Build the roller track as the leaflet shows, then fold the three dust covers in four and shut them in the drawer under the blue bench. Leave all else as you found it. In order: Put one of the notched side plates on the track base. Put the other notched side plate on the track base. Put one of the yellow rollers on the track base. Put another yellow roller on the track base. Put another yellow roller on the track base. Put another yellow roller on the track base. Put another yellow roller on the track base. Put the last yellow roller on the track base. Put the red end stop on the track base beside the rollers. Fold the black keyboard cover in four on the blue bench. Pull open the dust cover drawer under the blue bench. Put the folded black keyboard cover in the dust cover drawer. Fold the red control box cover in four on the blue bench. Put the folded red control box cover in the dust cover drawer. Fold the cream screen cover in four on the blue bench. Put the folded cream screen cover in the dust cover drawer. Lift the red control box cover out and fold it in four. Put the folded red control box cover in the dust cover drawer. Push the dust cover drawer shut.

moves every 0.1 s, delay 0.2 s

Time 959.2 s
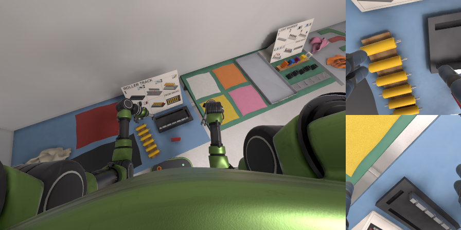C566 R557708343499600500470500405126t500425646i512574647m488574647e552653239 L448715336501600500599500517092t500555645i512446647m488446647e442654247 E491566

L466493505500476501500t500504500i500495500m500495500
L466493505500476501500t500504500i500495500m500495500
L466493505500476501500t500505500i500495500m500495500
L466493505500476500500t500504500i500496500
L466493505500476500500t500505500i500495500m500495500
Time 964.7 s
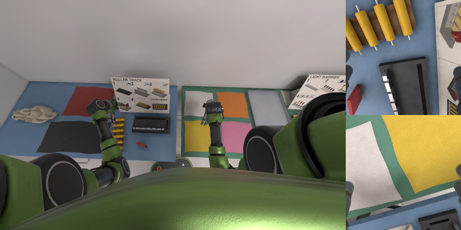C566 R558707344500600500470500405126t500425646i512574647m488574647e553652240 L404706345500600500531500595126t500576646i512426647m488426647e438652251 E491566

hold
hold
hold
hold
hold
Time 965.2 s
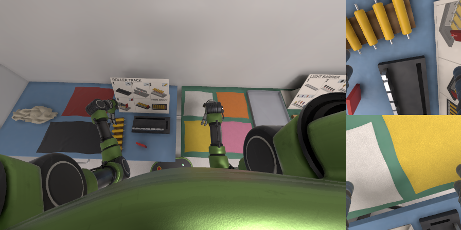C566 R558707343499600500470500405126t500425646i512574647m488574647e552652240 L404706345500600500531500595126t500576646i512426647m488426647e437652250 E491566

hold
hold
hold
Re500504501 Le500503501
R500499499 L500499499
Re500509501 Le500509501
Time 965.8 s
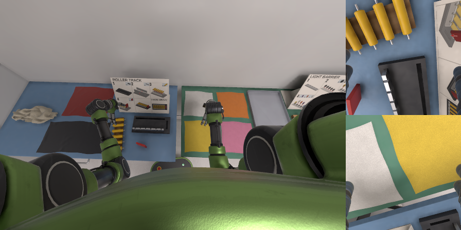C566 R558707343499600500470500405126t500425646i512574647m488574647e552652240 L404706345500600500531500595126t500576646i512426647m488426647e437652250 E491566

Re500512501 L500498499e500511501
R500499499e500515501 Le499515501
Re500517502 Le499516502
Re500519502 Le499518502
Re500521503 Le499520503
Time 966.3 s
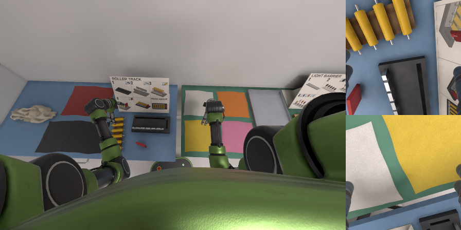C565 R557705346499600500470500405126t500425646i512574647m488574647e552653242 L403704346500600500530500595126t500576646i512426647m488426647e437653252 E491566

Re500523504 Le498522503
R501499499e500525505 Le498523504
Re500526506 Le498525505
Re500528507 Le497526506
Re500529508 Le497527507
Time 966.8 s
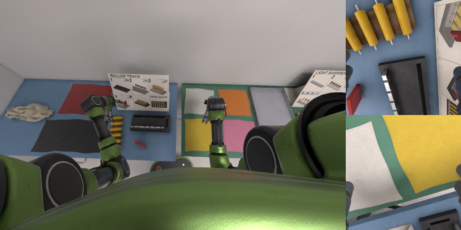C566 R557696344499600500470500405126t500425646i512574647m488574647e552653241 L403696344500600500530500595126t500576646i512426647m488426647e437653251 E491566

Re500530509 L501499499e496527507
Re500530510 Le496527508
Re500530511 Le496527509
R500499499e500530511 Le495527509
Re500530513 Le495527510
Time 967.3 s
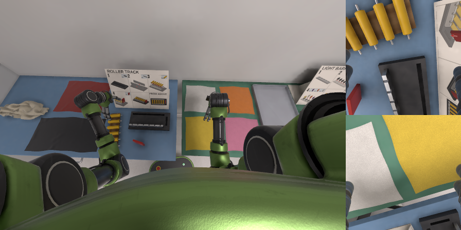C566 R560687344499600500470500405126t500425646i512574647m488574647e554655244 L406686345500600500531500595126t500576646i512426647m488426647e438654254 E491566

Re500530514 Le495527511
Re500530515 Le494526511
Re500530515 Le494526512
Re500530517 Le494525512
Re500530518 Le494525513
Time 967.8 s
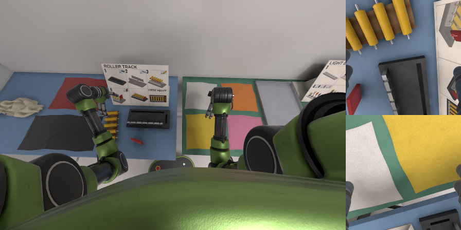C567 R556676341499600500469500405126t500425646i512574647m488574647e549656245 L402675343500600500531500595126t500576646i512426647m488426647e431654255 E491566

Re500530519 Le493525514
Re500530520 Le493525514
Re500529521 Le493525515
R500500499e500529522 Le492524515
Re500528523 L500500499e492524516
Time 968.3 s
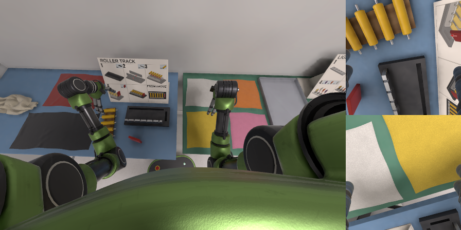C567 R559666342499600500470500405126t500425646i512574647m488574647e554658252 L405666342500600500530500595126t500576646i512426647m488426647e433654259 E491566

Re500527523 Le492522516
Re500523522 Le493519514
Re500519519 Le494516512
Re500516516 Le495513511
R501500499e500513514 Le496511509
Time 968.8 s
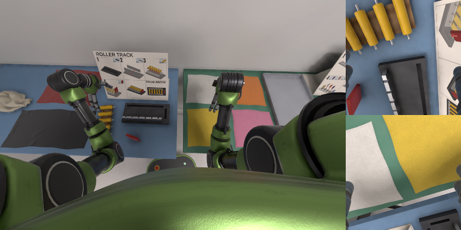C566 R559649344499600500467500406126t500425646i512574647m488574647e551651263 L406649350500600500534500594126t500576646i512426647m488426647e428646271 E491566

Re500511512 Le496509508
hold
R500501499e500506507 Le498505505
Re500504505
hold
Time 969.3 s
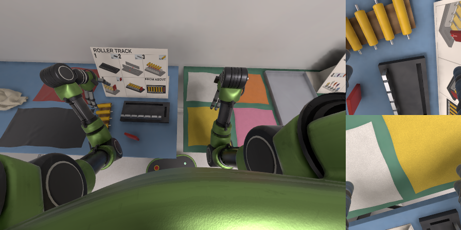C566 R558645343499600500470500405126t500425646i512574647m488574647e553653267 L404645344500600500530500595126t500576646i512426647m488426647e427646270 E491566

hold
hold
hold
R494502511501499503500t500503500i500499500m500499500
R488505523502498506500t500508503i500494502m500494502
R482507533502497509500t500503500i500497500m500497500
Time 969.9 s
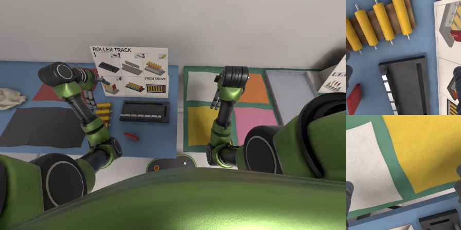C566 R561643343499600500468500405126t500425646i512574647m488574647e554651269 L407642348500600500533500595126t500576646i512426647m488426647e429645273 E491566

R480508537503497510500t500507499i500492499m500492499
R479508537503496510500t500508498i500491499m500491499
R479508537503496510500t500505501i500497501m500497501
R479508537503496510500t500501500i500499500m500499500
R479508538503497510500t500507499i500491499m500491499
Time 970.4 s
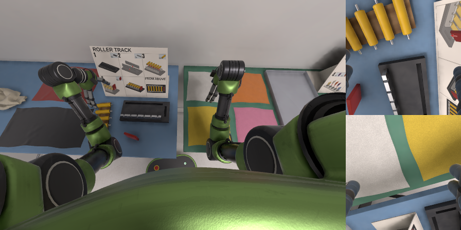C566 R555646355490599502471499404112t500435646i512564647m488564647e554650275 L407642348500600500533500595126t500576646i512426647m488426647e429645273 E491566

R479508538503497510500t500509499i500491499m500491499
R479508538503497510500t500510499i500490499m500490499
R479508538503496510500t500503500i500497500m500497500
R479508538503496511500t500512501i500490501m500490501
R479508537503497511500t500504500i500496500m500496500
